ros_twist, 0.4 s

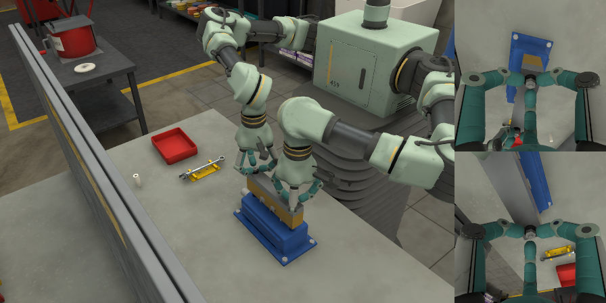R 468 34 163, 0 0 -100, 62 -78 0, 20, tips 0 -18 132, 15 9 132, -16 9 132. L 468 186 162, 0 0 -100, 73 68 0, 20, tips 0 18 133, 16 -9 132, -16 -9 133. Base. Camera 893 621 777, -40 -69 -60, -83 55 -7

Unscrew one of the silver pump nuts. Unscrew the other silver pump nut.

right_twist: {linear: {x: 0.000, y: 0.000, z: 0.001}, angular: {x: 0.00, y: 0.00, z: -2.01}}
right_gripper: {position: 0.020}
right_thumb: {thumb_x: 0.000, thumb_y: 0.000, thumb_z: 0.000}
right_index: {index_x: 0.000, index_y: 0.000, index_z: 0.000}
right_middle: {middle_x: 0.000, middle_y: 0.000, middle_z: 0.000}
left_twist: {linear: {x: -0.002, y: -0.001, z: 0.001}, angular: {x: 0.00, y: 0.01, z: -2.02}}
left_gripper: {position: 0.020}
left_thumb: {thumb_x: 0.000, thumb_y: 0.000, thumb_z: 0.000}
left_index: {index_x: 0.000, index_y: 0.000, index_z: 0.000}
left_middle: {middle_x: 0.000, middle_y: 0.000, middle_z: 0.000}
cmd_vel: {linear: {x: 0.000, y: 0.000}, angular: {z: 0.000}}
